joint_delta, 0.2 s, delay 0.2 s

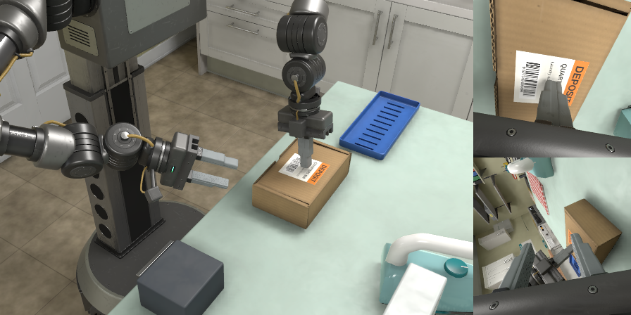R joints 73 69 -113 129 19 -23 -16, 518 -240 159, 75 58 -32, -33 -9 -94, 50. L joints 97 -3 -113 77 -60 2 86, 579 -33 84, 19 -12 -97, 98 7 18, 0. Torso joints 783. Base. Camera 1031 -893 863, -47 62 -62, 80 60 0

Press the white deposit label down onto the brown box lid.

R500500501499499500500500 L494500500503501493502501 B500500500
